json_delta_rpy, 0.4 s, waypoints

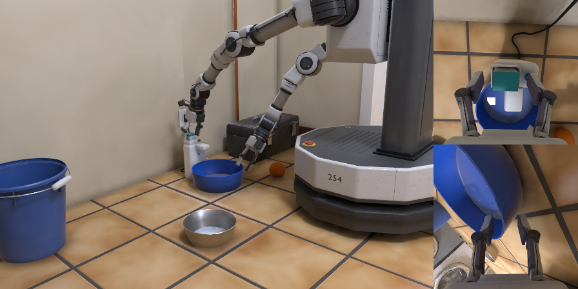R 526 109 80, 15 61 -78, -50 -63 -59, 40. L 743 220 208, 34 0 -94, 0 -100 0, 72. Camera -585 1422 700, 67 -69 -29, -72 -69 -3

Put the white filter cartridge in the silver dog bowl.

{"right": {"position": {"x": -1.0, "y": -0.3, "z": 0.3}}, "left": {"position": {"x": 0.1, "y": 0.0, "z": 0.1}}}
